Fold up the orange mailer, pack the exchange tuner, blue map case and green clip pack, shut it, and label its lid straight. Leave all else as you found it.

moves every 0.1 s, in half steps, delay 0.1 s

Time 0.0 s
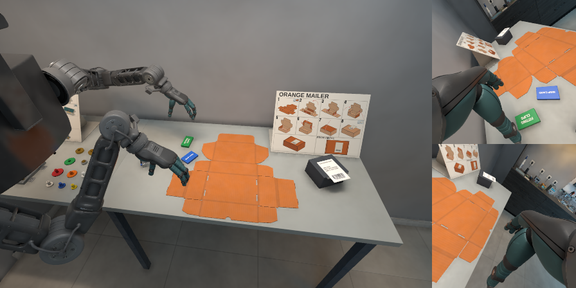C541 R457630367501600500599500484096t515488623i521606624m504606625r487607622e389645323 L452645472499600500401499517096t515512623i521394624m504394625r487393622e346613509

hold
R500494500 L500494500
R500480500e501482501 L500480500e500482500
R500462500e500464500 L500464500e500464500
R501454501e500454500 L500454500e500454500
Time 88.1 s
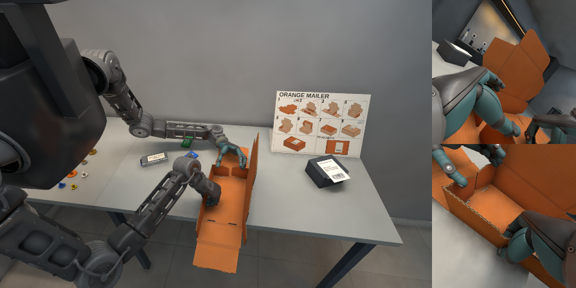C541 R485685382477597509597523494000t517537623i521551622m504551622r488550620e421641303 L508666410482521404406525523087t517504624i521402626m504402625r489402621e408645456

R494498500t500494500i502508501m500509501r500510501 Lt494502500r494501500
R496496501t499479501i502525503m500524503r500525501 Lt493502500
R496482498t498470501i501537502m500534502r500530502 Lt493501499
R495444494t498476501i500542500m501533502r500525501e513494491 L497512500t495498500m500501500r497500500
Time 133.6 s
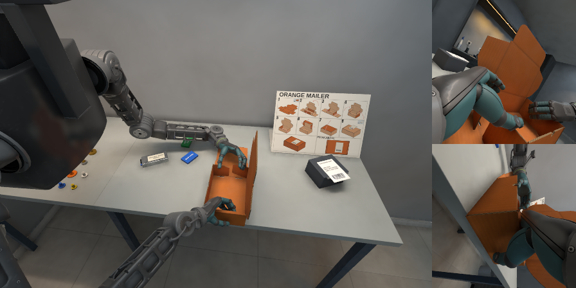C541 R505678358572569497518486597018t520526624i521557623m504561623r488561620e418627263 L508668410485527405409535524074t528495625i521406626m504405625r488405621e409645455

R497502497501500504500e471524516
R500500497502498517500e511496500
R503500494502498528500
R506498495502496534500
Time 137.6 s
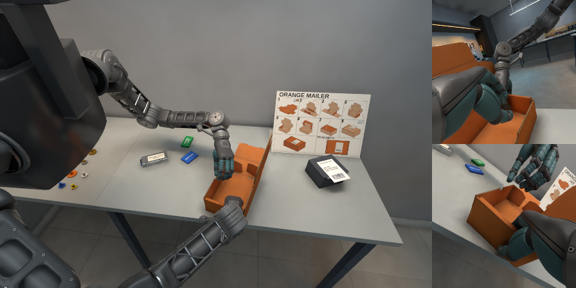C541 R507682361501600507519493598002t517543623i518561624m505559624r488557620e441616273 L495657387487589457470538588029t515475624i521431626m504431625r487431621e418639466

L484498468523520478500
L484498468523520478500
Rt499531482r500499500 L484496468525520477500
L483498467525520477500
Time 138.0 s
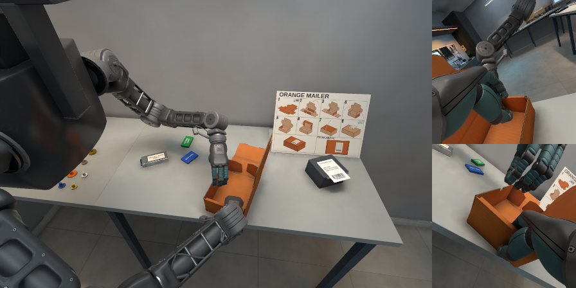C541 R507682361501600507519493598002t517543623i518561624m505559624r488557620e441616273 L492657381498597475489525596029t515475624i521431626m504431625r487431621e423638466

L483500467523518478500
L482506462522518477500
L485514460519516480500
L487526460513510488500
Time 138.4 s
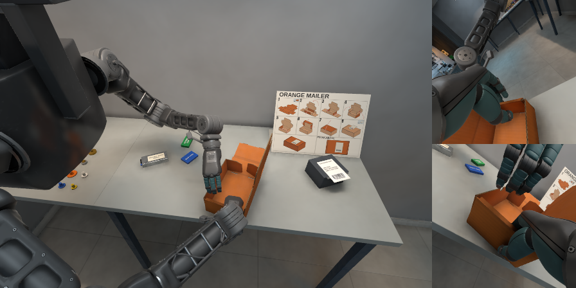C541 R507682361501600507519493598002t517543623i518561624m505559624r488557620e441616273 L489658375510599489503511599029t515475624i521431626m504431625r487431621e427637465

L493532466
L495522480
Rt498531482i502478491
hold
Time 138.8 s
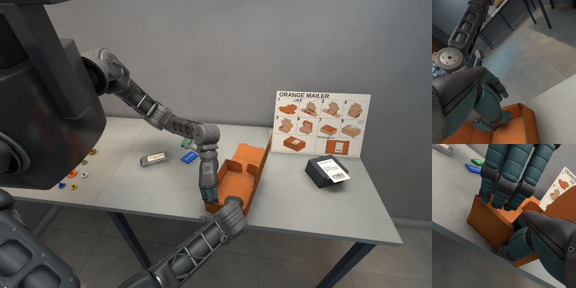C541 R507682361501600507519493598003t517543623i520561624m505559624r488557620e441616273 L488663369513599492506507600029t515475624i521431626m504431625r487431621e428638461

hold
Rt497532481i497482492r500497499 L500500500500502500500
Ri496485493
R501500499
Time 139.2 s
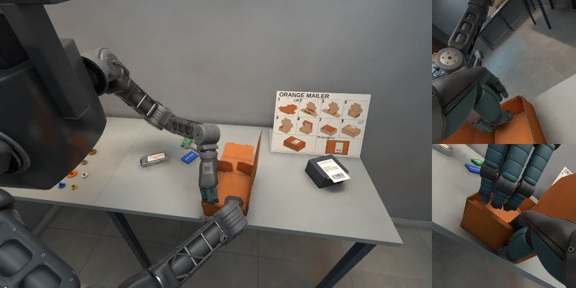C541 R506682361501600507519493598003t516542623i523560624m505559625r488559621e441616273 L488663369513599492507507600029t515475624i521431626m504431625r487431621e428638461

Ri498483492
hold
hold
Rt499532482i500481492 L503500503500508503500
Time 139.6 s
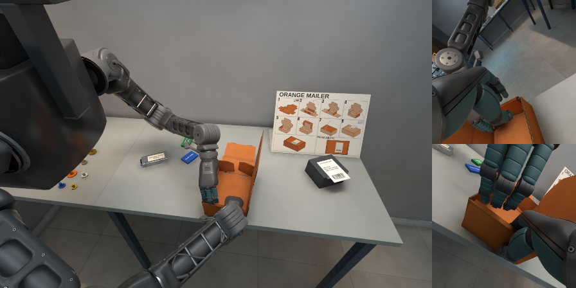C541 R507682360501600506519493598003t515542623i520560624m505559625r487559621e441616273 L488663370513599492507507600029t515475624i521431626m504431625r487431621e428638461

L505502506501516507500
L507502507501520510500
L505504506501520510500
L504506504501518507500
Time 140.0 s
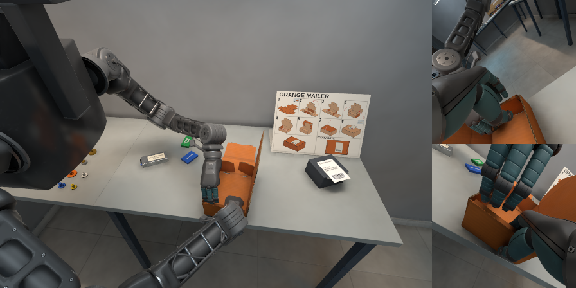C541 R507682360501600506519493598003t515542623i522560624m505559625r487559621e441616273 L489663371506599492519507598029t515475624i521431626m504431625r487431621e433636460

L504508504500514506500
L501514501
L499518501501502501500
R500500500 L497518500
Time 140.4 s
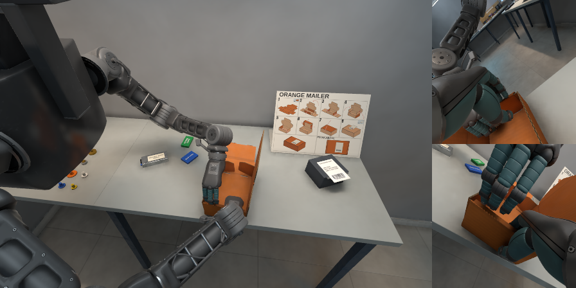C541 R507682360501600507519493598003t515542623i522560624m505559625r487559621e441616273 L489666371503600492525507596029t515475624i521431626m504431625r487431621e435636459

L500518500
L500526503
L500532503
Li500498501m500498501
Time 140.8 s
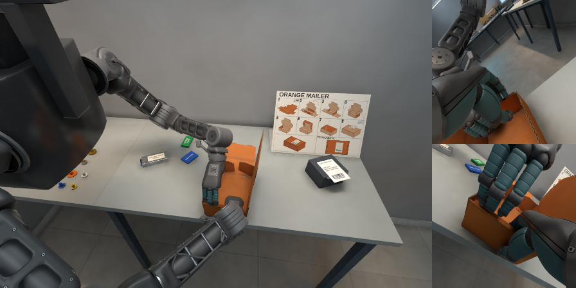C541 R507682360501600506519493598003t515542623i522560624m505559625r487559621e441616273 L489666371503599490526509596027t515475624i521433624m504433624r487431621e434636459

hold
L500530506i499497502m499496502
Li499496502
Lm499495502
Li499495502
Rt498529484i499484493 Lm500494502
R500500500497500500500t497523489i499487495m500491496 Li499495502
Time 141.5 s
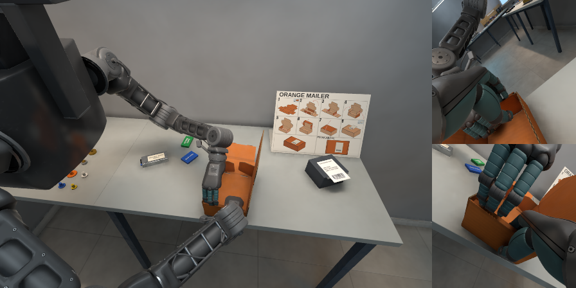C541 R507682360501600506519493598003t515542623i522560624m505559625r487559621e441616273 L489666371502599489526510596028t515476624i521433625m504433624r487431621e434636459

R501500501493500501500t496520491i499489496m500492496r501497499 Li499495502
R501500501491500502500t495517493i499491497m500493497 Li499495502m500494503
R501500501491500502500t494515493i499492497r500498499 Lm499494503
R500502500490500504500t494515494i500493498m500494498r500499500 Li500498500m499493504
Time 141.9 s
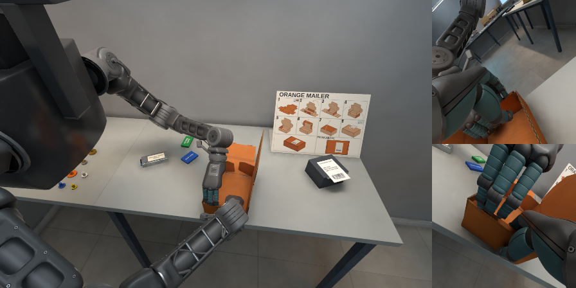C541 R507682361500600501519499598004t515540624i521560624m505559625r488558621e443615274 L489667371503599489526510596029t515476624i520429626m504433624r487431621e434636459

R501502501489500502500t495514494i500494498m500495498 Lm499492504
R501502501490500501500t495513495 Li500499500
R500502500491500502500i500495498e512488508 Lm499491504
Li501500500
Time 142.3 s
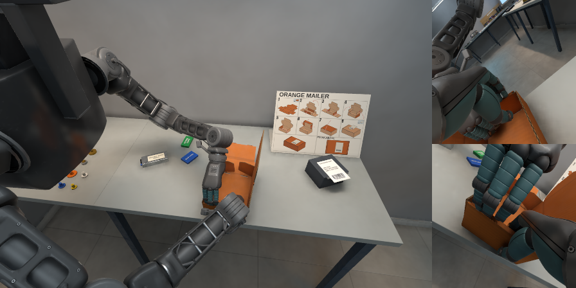C541 R507682361499600495519505598005t515540624i522560624m504559625r488558621e445614276 L489667371503599489526510596029t515476624i520429626m504433624r487431621e434636459

Rm500496498 Lm499490505
Rt496513495i499496499 Li501501500
Lm499489505
Li500502500m499488505
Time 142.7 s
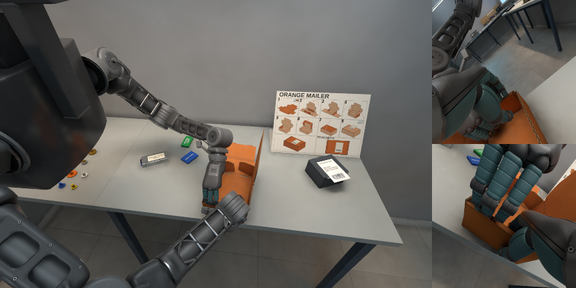C541 R507682361498600494519507598005t515540624i521560624m504559625r488558621e446613276 L489667371503599489526510596029t515476624i521429626m504434624r487431621e434636459

hold
L497520503t500506500i500496500m498480505r500494500
L497500503i500495500m498478505
L496484501506496500500i500495500m498477504e500502497
L496474498500486500500m499481502
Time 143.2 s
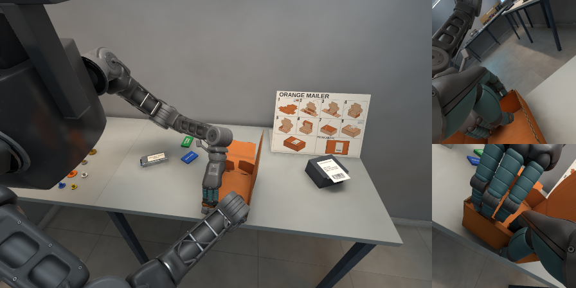C541 R507682361498600494519507598005t514539624i521560624m504559624r488558621e446613276 L489666372503600491525508596042t515480624i521424626m503422628r487425622e434636459

L494474500497476500500m500497499
Ri500494498m500494498r500498499 L494484503496470498500i500501500m501511498
L493494501493466498500m501514498
L493498501493464498500m501510498
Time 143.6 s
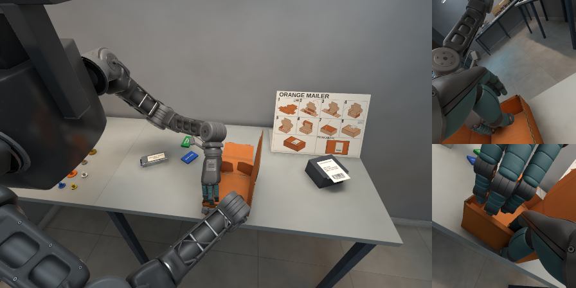C541 R507682361498600494519507598005t514540624i521560624m504559625r488559621e446613276 L488662371506599489508510599046t515482624i521424626m503418627r487425622e431637461

L491500502493464498500i500501500
L493500501493464498500
L492502500493464498500
Rt499513495i500495498m500495498 L490500498493464498500
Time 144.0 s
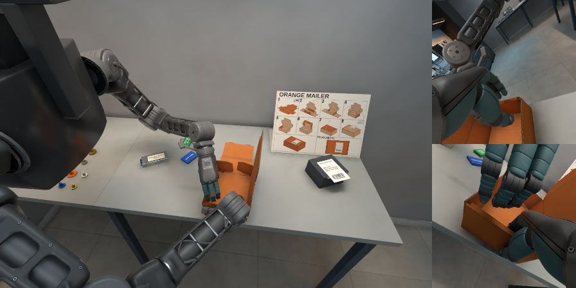C541 R507682361498600494519507598005t514540624i521560624m504559625r488559621e446613276 L487661371510598486478516596042t515482624i521425626m504424625r487425622e418641463

L492500500493464498500
L492500500493464498500
L492502500494464497500e439516475
L492502500494464497500
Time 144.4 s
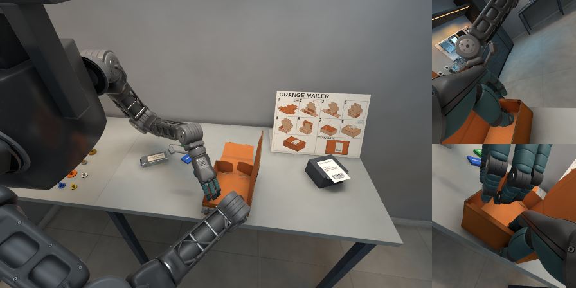C541 R507682361498600494519507598005t514540624i521560624m503559625r488559621e446613276 L485661371515598484457521588042t515482624i521425626m504424625r487425622e410643462

L490500498493464498500
L490500498493464498500
L492500500493464498500
L492502500493464498500
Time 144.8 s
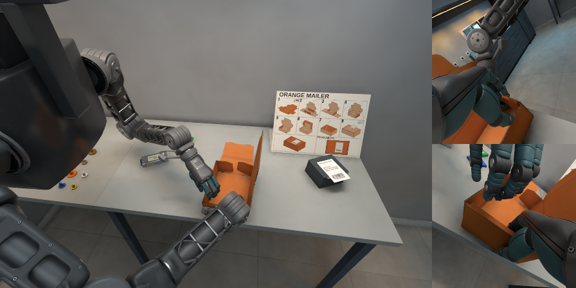C541 R507682361498600494519507598005t514540624i521560624m503559625r488559621e446613276 L484661371521597484433526570042t515482624i521425626m504424625r487425622e393646453

L492504500494464497500e446502465
L490506498494464497500e456498476
L494510500494468497500e467496485
L499520499496478498500e483496497
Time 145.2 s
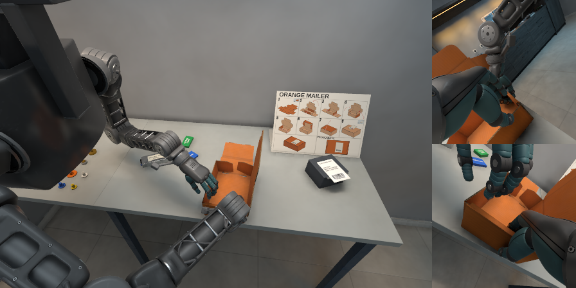C541 R507682361498600494519507598005t514540624i521560624m503559625r488559621e446613276 L482662371526595485418530549042t515482624i521425626m504424625r487425622e383646447

L501526499497488500500e498498507
Le502500509
hold
L500500500
